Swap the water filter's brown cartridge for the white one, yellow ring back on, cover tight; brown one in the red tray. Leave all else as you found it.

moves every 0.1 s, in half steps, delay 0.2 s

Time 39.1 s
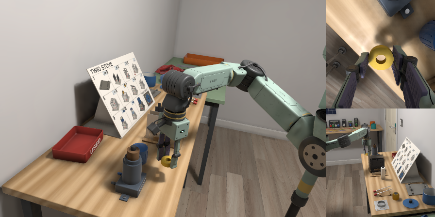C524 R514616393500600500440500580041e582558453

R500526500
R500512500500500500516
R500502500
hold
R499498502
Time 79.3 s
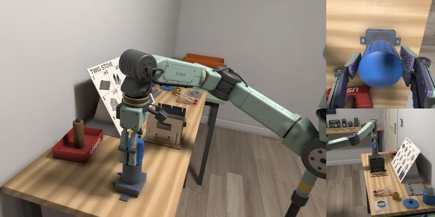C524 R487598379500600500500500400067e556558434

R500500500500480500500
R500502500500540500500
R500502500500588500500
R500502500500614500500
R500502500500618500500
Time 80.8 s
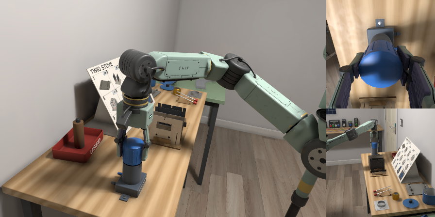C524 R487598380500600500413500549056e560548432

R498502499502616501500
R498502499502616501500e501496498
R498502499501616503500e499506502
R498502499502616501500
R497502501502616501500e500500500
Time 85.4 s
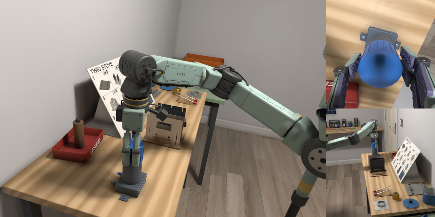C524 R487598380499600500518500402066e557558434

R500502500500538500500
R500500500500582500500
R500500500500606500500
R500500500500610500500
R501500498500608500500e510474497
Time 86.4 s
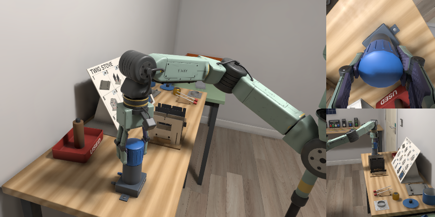C524 R487598380500600500409500460056e559550433

R499500497499608502500
R499500497499608502500e501496498
R499500497499608502500e497506501
R499500497499610502500
R496500499499610502500e501494498
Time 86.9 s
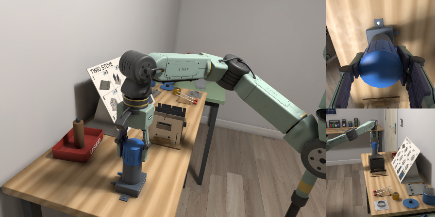C524 R487598380500600500410500544056e560548432

R496500499499610502500e498500499
R496500499501610503500
R496500499502610501500e498504499
R496500499502610501500e497508501
R496500501502608501500
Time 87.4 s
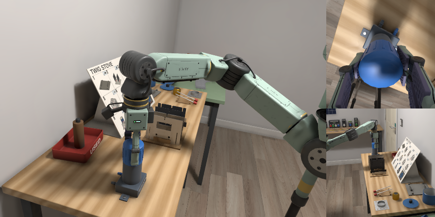C524 R488599380500600500497500600056e560548432

R497500501502608501500e498502499
R497500501502608501500e498502499
R497500501502610501500
R497500501502612501500e498502499
R497500501502610501500
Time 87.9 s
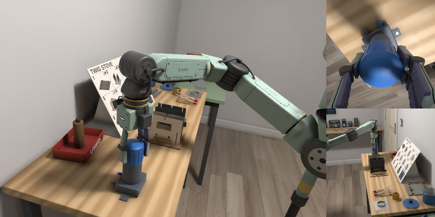C524 R487599379500600499581500559056e560548432

R497500501502602501500
R499500502502566501500
hold
R499498502500510500500
hold
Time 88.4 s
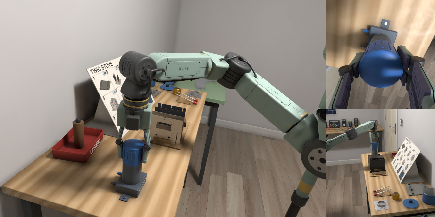C524 R487599379500600500600500497056e561546432

R499498502500508500518
hold
hold
hold
hold
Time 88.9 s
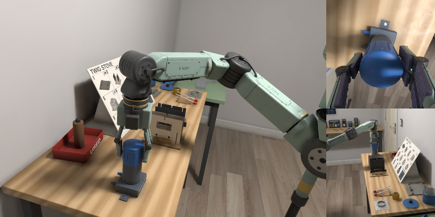C524 R487598380500600500600500494071e561546432

hold
R500496500500500500511
R500474500
R503448499e502490494
R509430499499500508500e509494505
R517432500500500517500e522498521
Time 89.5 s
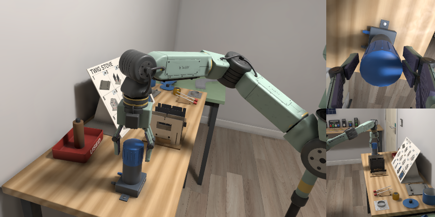C524 R487595380500600500600500494083e561544431

R530452500502500526500e536510542
R540474499501500534500e550516556
R542490500501500539500e564510558
R545492499501500540500e570506554
R544490496501500539500e556526551
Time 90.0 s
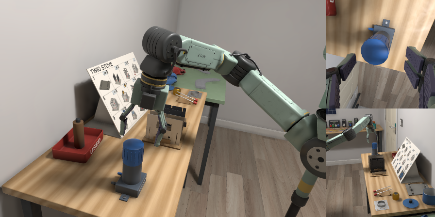C524 R494583379478598501597522494085e572546441

R543490498501500539500e547540548
R540492499500500536500
R540492499500500536500
R532492500501500528500
R522496499502500520500
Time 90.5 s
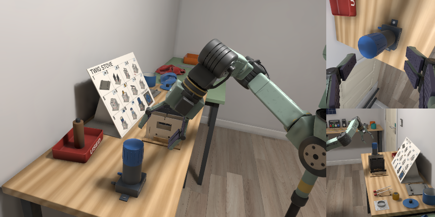C524 R505580379445584502584555494085e586552453

R511498500
R504500499499498502500
hold
hold
hold
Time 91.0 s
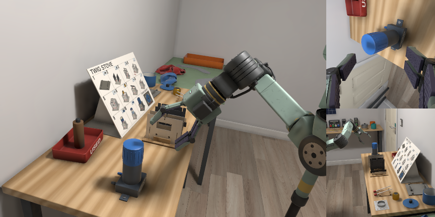C524 R509579379435576502576565495085e590554455

hold
hold
hold
hold
hold
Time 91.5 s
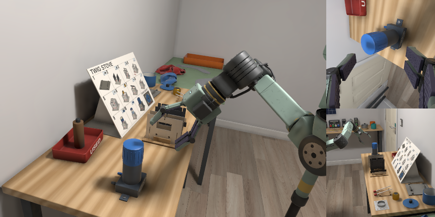C524 R509579379436577502576564495085e590554455

hold
hold
hold
hold
hold
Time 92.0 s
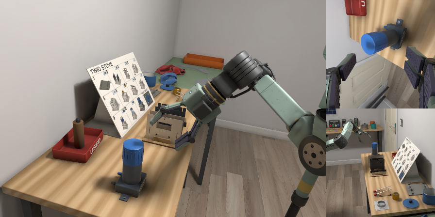C524 R509579379436577502576564495085e590554455

done
